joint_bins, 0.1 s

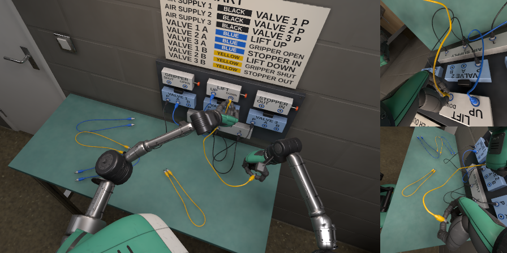R joints 125 50 -96 84 118 -88 -21, 523 -208 222, -26 -21 -94, 45 84 -31, 1, tips 18 35 106, 18 57 107, 7 45 63, -10 43 56, -22 42 51. L joints 106 11 -66 70 52 -65 -102, 729 -44 339, 100 0 -3, 2 59 81, 3, tips 15 -39 124, 24 -57 125, 6 -57 125, -10 -43 56, -22 -42 51. Torso joints 181. Base. Camera 50 -138 1104, 56 20 -80, 34 -94 -1

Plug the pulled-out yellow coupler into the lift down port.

128 128 128 128 128 128 128 0 128 128 128 128 128 128 128 128 128 128 128 128 128 128 128 128 127 128 126 128 129 127 0 128 128 128 128 128 128 128 128 128 128 128 128 128 128 128 128 128 128 128
